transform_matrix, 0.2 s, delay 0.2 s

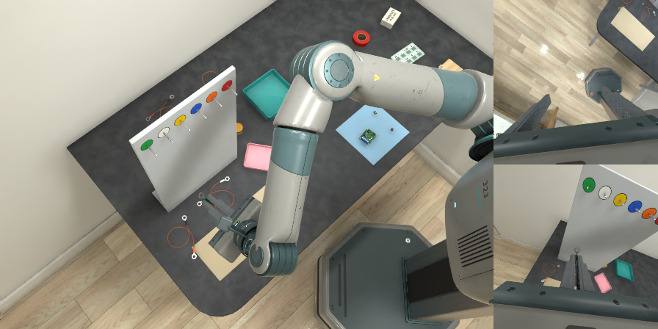R 679 -35 345, 54 -55 -64, -59 -79 19, 5. L 341 396 500, 0 0 -100, 0 -100 0, 128. Base. Camera 587 261 1294, 2 -39 -92, -100 -7 1
right matrix: 0.607 -0.585 0.538 0.679 -0.274 -0.789 -0.550 -0.035 0.746 0.186 -0.639 0.345; gripper: 0.005
left matrix: 1.000 0.000 -0.003 0.341 0.000 -1.000 -0.001 0.396 -0.003 0.001 -1.000 0.500; gripper: 0.128
base: 0.000 0.000 0.000

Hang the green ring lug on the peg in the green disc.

right matrix: 0.188 -0.693 0.696 0.737 -0.143 -0.720 -0.679 -0.047 0.972 0.028 -0.235 0.425; gripper: 0.000
left matrix: 1.000 0.000 -0.001 0.341 0.000 -1.000 -0.001 0.396 -0.001 0.001 -1.000 0.500
